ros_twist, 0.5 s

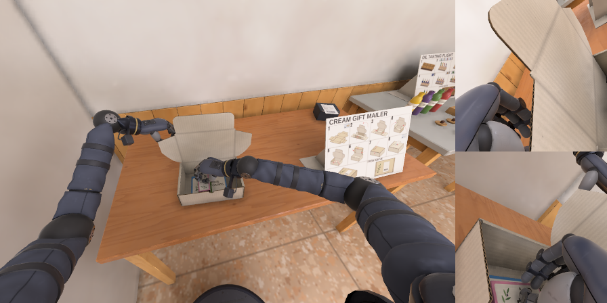R 529 34 847, 20 34 -92, 45 80 40, 6, tips 15 40 123, 21 61 126, 4 61 126, -12 62 122, -27 63 109. L 663 145 948, 16 -29 -95, -45 83 -33, 13, tips 15 -33 125, 21 -61 126, 4 -61 125, -12 -61 122, -28 -63 109. Base. Head -8 44. Camera 127 -12 1380, 71 -10 -69, -14 -99 0

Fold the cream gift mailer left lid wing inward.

right_twist: {linear: {x: 0.000, y: 0.000, z: 0.000}, angular: {x: 0.00, y: 0.00, z: 0.00}}
right_gripper: {position: 0.045}
right_thumb: {thumb_x: 0.003, thumb_y: -0.004, thumb_z: -0.001}
right_index: {index_x: 0.000, index_y: 0.000, index_z: 0.000}
right_middle: {middle_x: 0.000, middle_y: 0.000, middle_z: 0.000}
right_ring: {ring_x: 0.000, ring_y: 0.000, ring_z: 0.000}
right_little: {little_x: 0.000, little_y: 0.000, little_z: 0.000}
left_twist: {linear: {x: -0.119, y: 0.075, z: -0.022}, angular: {x: -0.05, y: -0.03, z: -0.07}}
left_gripper: {position: 0.013}
left_thumb: {thumb_x: 0.000, thumb_y: 0.000, thumb_z: 0.000}
left_index: {index_x: 0.000, index_y: 0.000, index_z: 0.000}
left_middle: {middle_x: 0.000, middle_y: 0.000, middle_z: 0.000}
left_ring: {ring_x: 0.000, ring_y: 0.000, ring_z: 0.000}
left_little: {little_x: 0.000, little_y: 0.000, little_z: 0.000}
cmd_vel: {linear: {x: 0.000, y: 0.000}, angular: {z: 0.000}}
head: {pan: 0.00, tilt: 0.00}
